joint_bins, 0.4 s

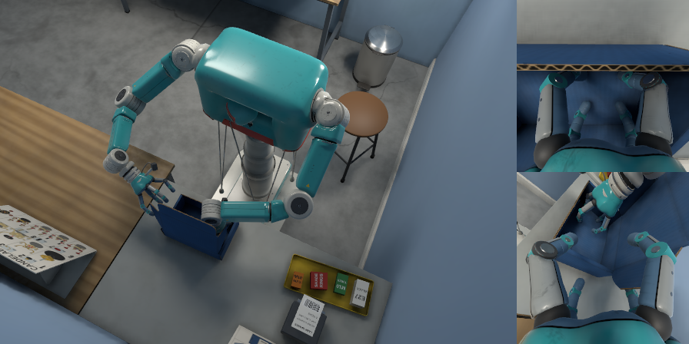R joints 33 43 -26 93 102 -63 33, 489 -152 139, 12 87 -48, 99 -14 0, 96, tips 0 -52 123, 51 0 123, 0 58 123, -53 0 123. L joints 61 17 -62 75 61 -89 22, 469 47 15, 0 -1 -100, -75 67 -1, 60, tips 0 37 123, 37 0 123, 0 -36 123, -37 0 123. Torso joints 443. Base. Camera 806 362 1435, -40 -18 -90, -45 89 2

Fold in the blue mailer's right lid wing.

123 123 112 168 77 164 193 160 128 128 128 128 128 128 128 125 127 128 128 128 128 128 128 128 128 128 128 121 128 128 128 128 128 128 128 128 128 129 128 128 128 128 128 128
